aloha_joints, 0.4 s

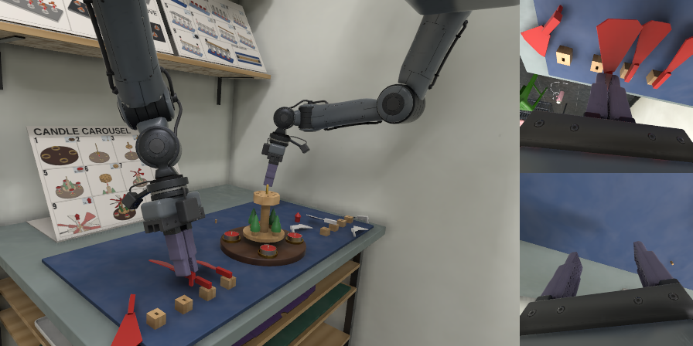R joints 12 3 4 73 -34 -75 -6, 518 -234 970, 14 10 -98, -57 82 0, 74. L joints 58 42 -114 83 -56 -4 -43, 286 296 926, -34 -3 -94, 10 -99 0, 7. Torso joints 717. Base. Camera -136 644 1203, 61 -77 -19, -77 -63 7
[1.008, 0.740, -1.988, 1.455, -0.970, -0.075, -0.756, 0.07, 0.214, 0.054, 0.077, 1.272, -0.601, -1.310, -0.101, 0.79, 0.717, 0.000, 0.000, 0.000]

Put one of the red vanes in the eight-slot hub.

[0.989, 0.752, -1.816, 1.619, -0.986, -0.113, -0.166, 0.00, 0.215, 0.055, 0.075, 1.270, -0.599, -1.308, -0.101, 0.79, 0.718, 0.000, 0.000, 0.000]
